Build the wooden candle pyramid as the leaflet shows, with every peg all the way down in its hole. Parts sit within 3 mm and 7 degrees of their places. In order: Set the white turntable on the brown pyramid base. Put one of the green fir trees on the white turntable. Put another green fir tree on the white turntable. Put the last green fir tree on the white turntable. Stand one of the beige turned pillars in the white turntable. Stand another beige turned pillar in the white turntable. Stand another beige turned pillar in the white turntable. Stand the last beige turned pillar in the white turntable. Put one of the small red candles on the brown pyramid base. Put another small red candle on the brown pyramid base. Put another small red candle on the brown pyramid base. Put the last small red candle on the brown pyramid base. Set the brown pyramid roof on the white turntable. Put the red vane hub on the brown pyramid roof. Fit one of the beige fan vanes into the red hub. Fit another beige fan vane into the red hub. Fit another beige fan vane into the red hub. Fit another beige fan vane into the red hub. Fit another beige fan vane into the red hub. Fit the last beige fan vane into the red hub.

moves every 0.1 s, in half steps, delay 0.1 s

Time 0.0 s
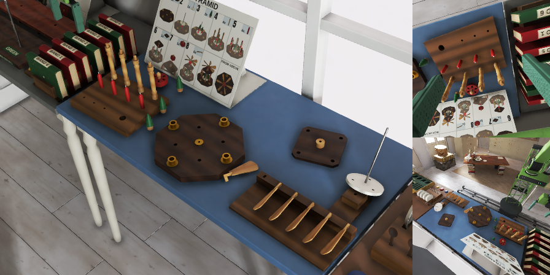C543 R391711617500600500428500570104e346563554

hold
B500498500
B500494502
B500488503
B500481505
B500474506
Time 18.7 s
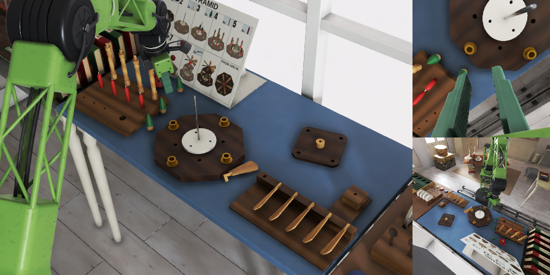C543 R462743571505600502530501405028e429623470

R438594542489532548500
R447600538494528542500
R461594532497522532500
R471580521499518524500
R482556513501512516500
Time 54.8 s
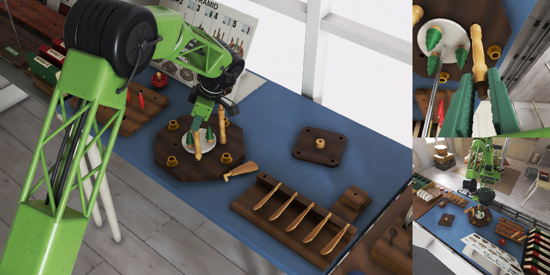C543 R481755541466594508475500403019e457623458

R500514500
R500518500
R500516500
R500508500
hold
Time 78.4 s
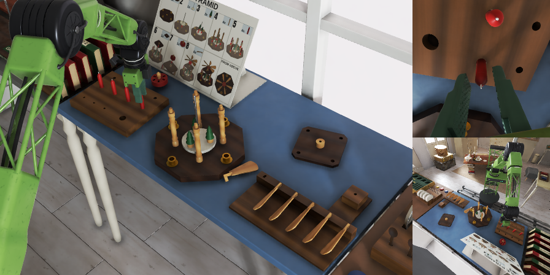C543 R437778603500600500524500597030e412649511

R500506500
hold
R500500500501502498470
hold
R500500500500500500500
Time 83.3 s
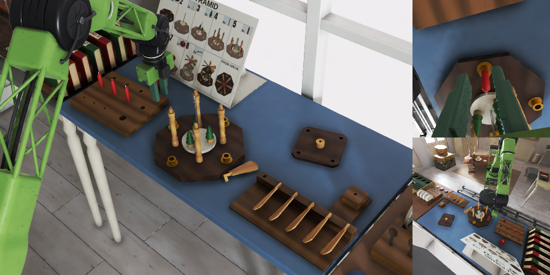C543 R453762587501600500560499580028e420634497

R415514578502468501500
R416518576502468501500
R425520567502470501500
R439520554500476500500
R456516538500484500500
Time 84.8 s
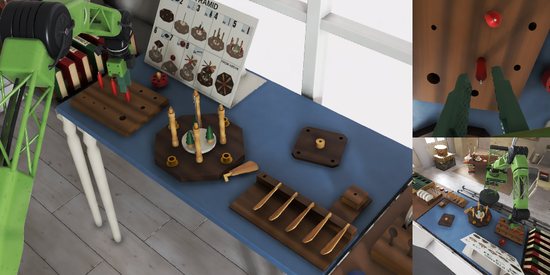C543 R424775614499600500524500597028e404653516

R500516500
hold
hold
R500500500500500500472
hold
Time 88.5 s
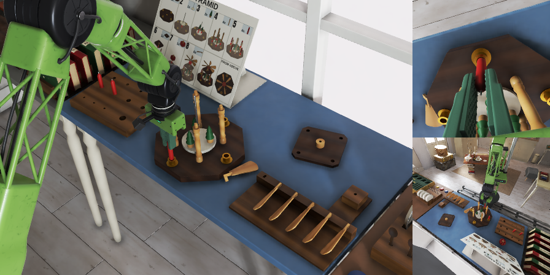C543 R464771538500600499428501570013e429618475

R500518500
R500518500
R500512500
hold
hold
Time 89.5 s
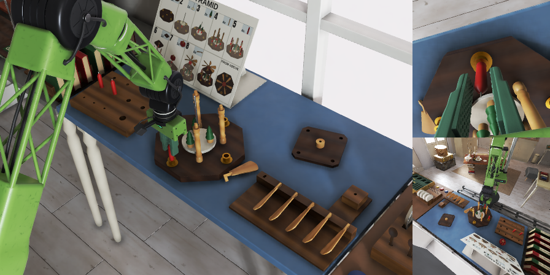C543 R464775538500600499428501570024e431620477

hold
R500478500
R499454502
R494434508500498500500
R486432522500496500504
R468448553500492500500
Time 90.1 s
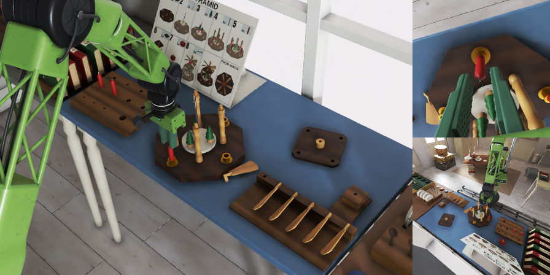C543 R463767539500600499428500569024e428616473

R448474583500490500500
R440494600500490500500
R438496599500492500500
R438498599500492500500
R438500599502492501500
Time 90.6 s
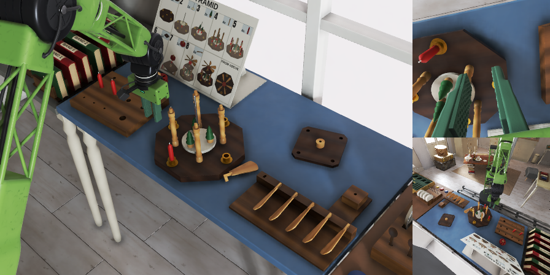C543 R451759560500600499423501564028e418618481

R441500598502494501500
R441500598502494501500
R437502600500494500500
R438504599500494500500
R440510600503494499500
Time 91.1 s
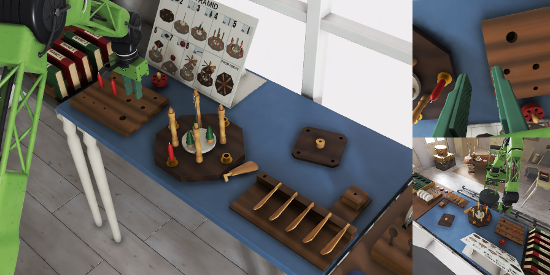C543 R434759587500600499419501559028e409629496

R439512597503492499500
R439516597502492501500
R443524594502492501500
R452530581502492501500
R460532565502492501500
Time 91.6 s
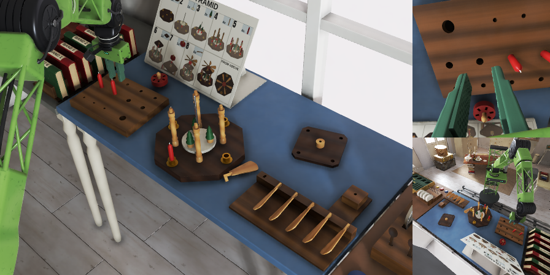C543 R418763613500600499415500553028e400646512

R473528544502492501500
R482522527
R494510512
R497506505
hold
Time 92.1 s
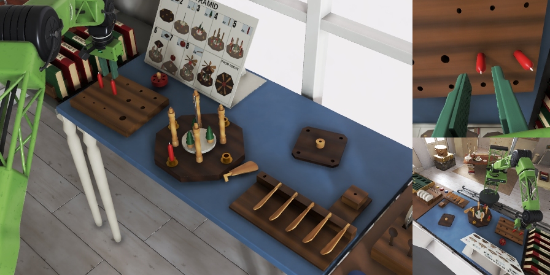C543 R412769624500600500413500549028e396657520

hold
R501518498
R501538498501498498500
R503546499
R500536500
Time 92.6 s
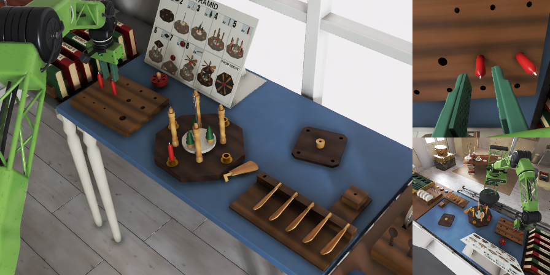C543 R412773624500600500412500548028e396659521

R501524498
R500518500
hold
hold
R500500500500500500472
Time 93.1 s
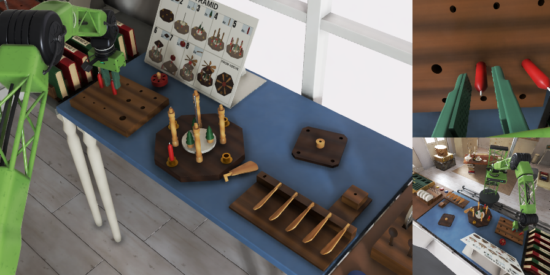C543 R412779624500600500412500548028e397662523

hold
hold
hold
hold
hold
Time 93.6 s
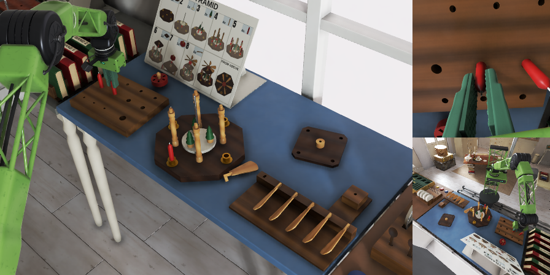C543 R412779624500600500412500548013e397662523

hold
hold
R500476500
R501450498
R505422494500496500500
R513408489500490500500
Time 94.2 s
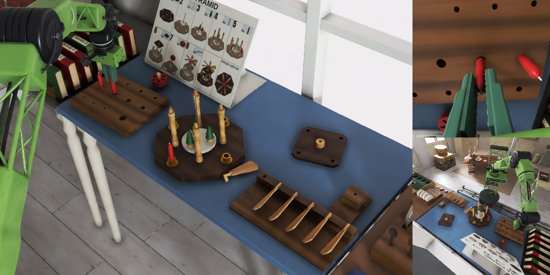C543 R412772624500600500412500548012e396659521

R520394483500484500500
R524388479500480500500
R526388475498480499500
R530388473498478499500
R539396464499476502500
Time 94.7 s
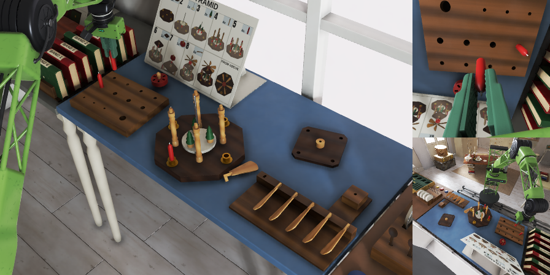C543 R418743618501600501406500533012e398644511

R552408450499474502500
R567424440500474500500
R573442432498472499500
R581458425498472499500
R585470422498474499500
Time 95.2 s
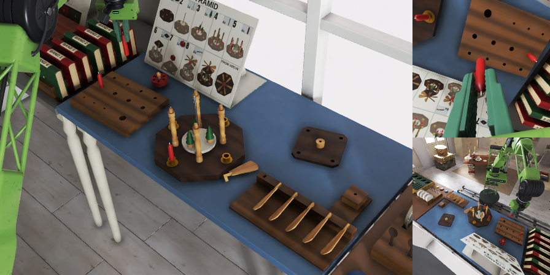C543 R434723603500600500400500508012e405629497

R588482421500476500500
R588492421500476500500
R589498420498476499500
R589498420498476499500
R589502420500478500500
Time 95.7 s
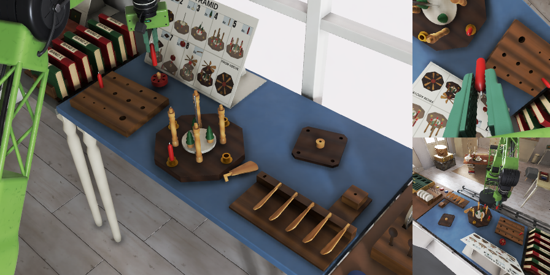C543 R457719581500600500401500485012e416618481

R587502419500476500500
R586510420498476499500
R588518421498474499500
R585530422500474500500
R580544427500472500500
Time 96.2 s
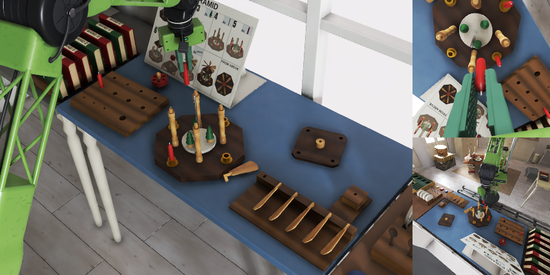C543 R481722559500600500407500462012e427612469

R572562434498472499500
R563578443498472499500
R550596456500474500500
R538606466500476500500
R530608473500478500500
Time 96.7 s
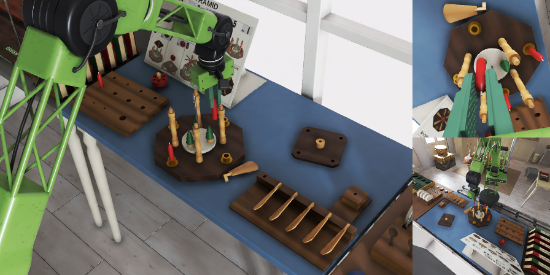C543 R497743544499600500420500440012e440615465

R525602477500478500500
R518584482501484498500
R511568488499490497500
R505550494
R504538497500498500500
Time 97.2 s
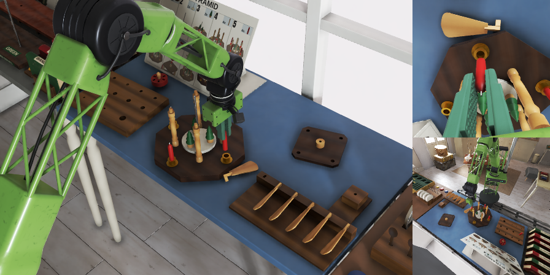C543 R503766539500600500430500429012e450625471

R501518498
hold
hold
hold
R502506501
R502512501501500503500
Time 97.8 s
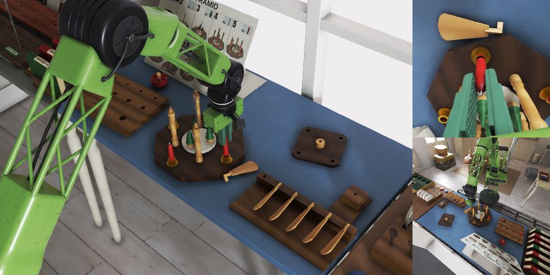C543 R503770539500600500430500429012e451627472

R502516501
R500516500
R500520500
R500520500
R500512500
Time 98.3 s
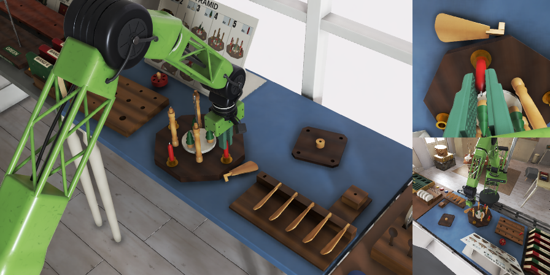C543 R503774539499600500430499429012e453629474

hold
hold
R500504500500500500512
hold
hold
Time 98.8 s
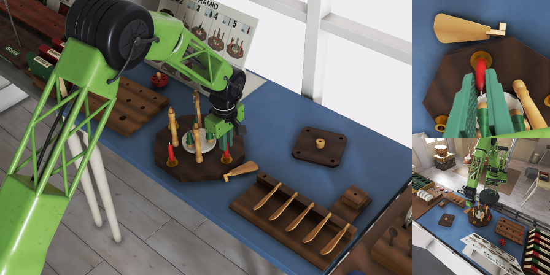C543 R503775539499600500430500429016e453630474

hold
hold
hold
R500476500
R500450500
R496424503500498500500
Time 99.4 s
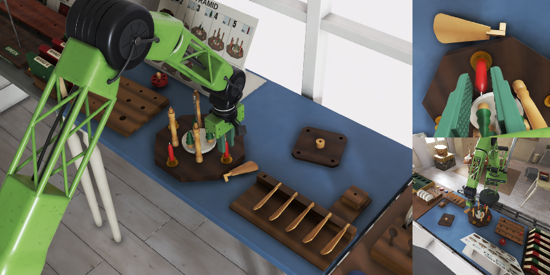C543 R503774539499600500430499429025e453629474

R491414509500496500504
R476402521500492500500
R463394533500490500500
R453398543500488500500
R445408550500488500500
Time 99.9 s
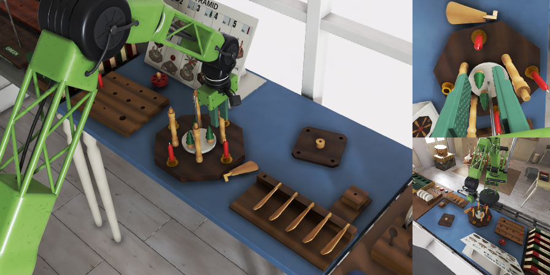C543 R498750543499600500434500425029e444618467

R432426562498488499500
R420444572500488500500
R415464578499488502500
R412476579499490502500
R411486582500490500500
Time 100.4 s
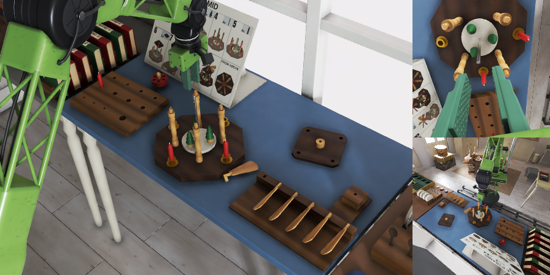C543 R480731560500600500443500418029e430615471

R411492582500490500500
R411498582500492500500
R410502584502492501500
R409500581502490501500
R409500581500490500500
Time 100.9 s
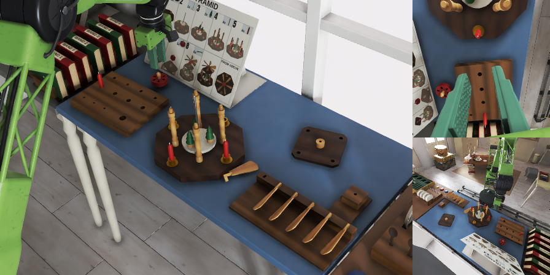C543 R456729583500600499450499414029e417620484

R408502583500492500500
R408506583502492501500
R411512580502490501500
R411520580500490500500
R414536580500490500500
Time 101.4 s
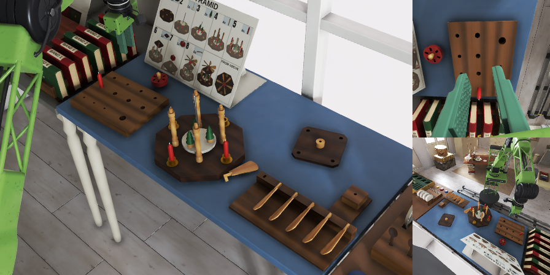C543 R431730605500600500458500409029e405631498

R416550576502490501500
R424564569502488501500
R431576564500488500500
R439590557500488500500
R447596547503488499500
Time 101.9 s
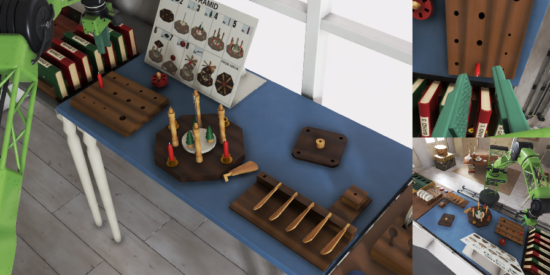C543 R410744624500600499467499406029e395649515

R458592537503490499500
R468580526502492501500
R479562519
R487538511500496500500
R495516506
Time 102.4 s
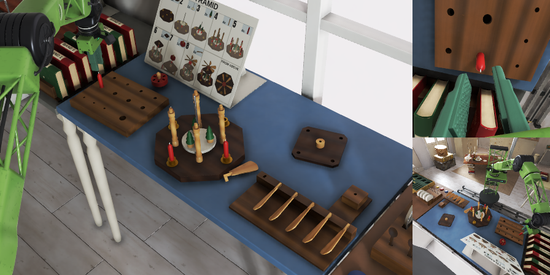C543 R400767634500600499475499403029e389665525

hold
R500500500
hold
R500504500
R501520498
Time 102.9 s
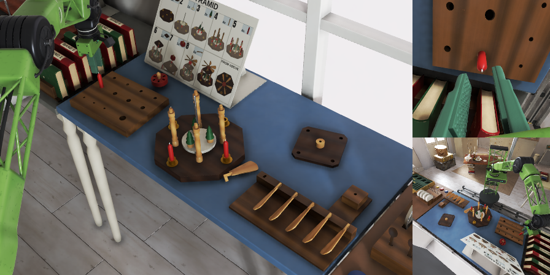C543 R399769635500600499476500403029e389667526

R501538498502500501500
R501544498
R501538498
R501528498
R502518501
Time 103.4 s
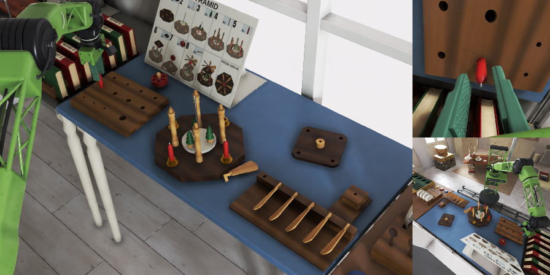C543 R399777634500600500476500403029e389670528

R500506500
hold
R500500500501502498472
hold
R500500500500500500500
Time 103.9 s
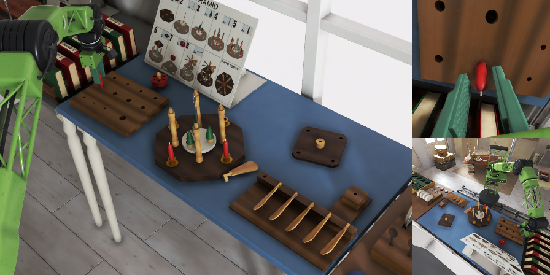C543 R399780634500600501476501403028e389671528

hold
hold
hold
hold
hold
R500478500
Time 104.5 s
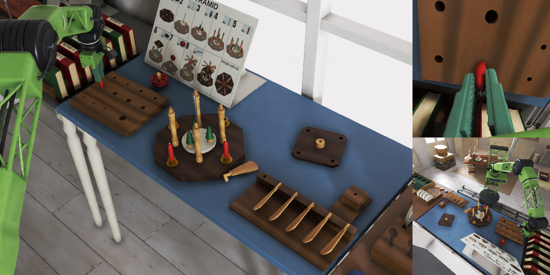C543 R399780634500600500476501403013e389671528

R504454497500498500500
R528442485500494500500
R558450471500488500500
R583464457500482500500
R596476448500480500500
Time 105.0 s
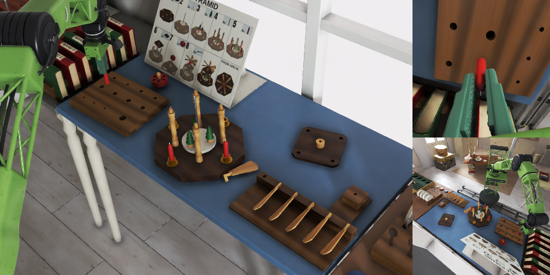C543 R407769630500600501482501402013e393663524

R606484447498478499500
R611486451498476499500
R611490456500476500500
R611494458500478500500
R613494459498478499500
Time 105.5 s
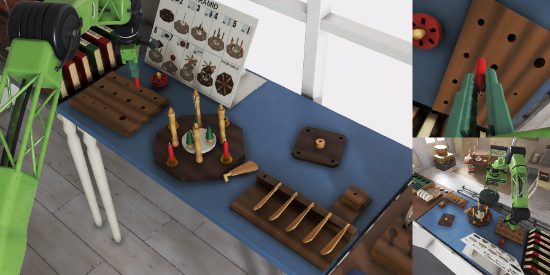C543 R436765617500600501503501400013e409653515

R616498463498478499500
R616500463500478500500
R612500461500478500500
R611500456500478500500
R608500448500478500500
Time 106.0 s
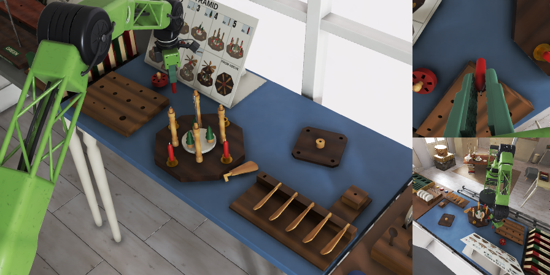C543 R467764606500600500524500403013e426652509

R604500439500478500500
R598500431498478499500
R592500426499478497500
R583500426501478498500
R567506435500482500500
